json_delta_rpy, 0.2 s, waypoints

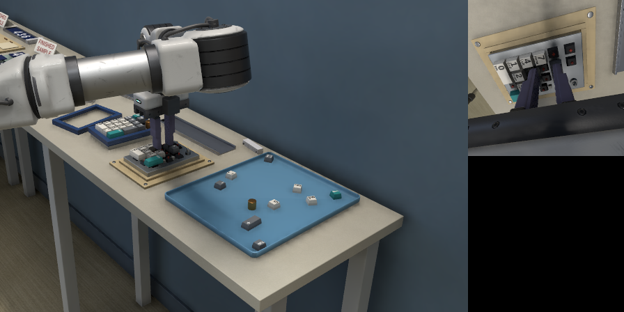R 640 270 51, 1 0 -100, 97 23 1, 21. Base. Camera 225 -798 593, 43 78 -45, 88 -47 3

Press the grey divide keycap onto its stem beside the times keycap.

{"arm": {"position": {"x": 0.7, "y": -8.5, "z": 16.0}, "rotation": {"roll": -0.1, "pitch": 0.5, "yaw": 0.0}}, "base": {"forward": 0.2, "left": 0.1, "turn_left": 0.0}}
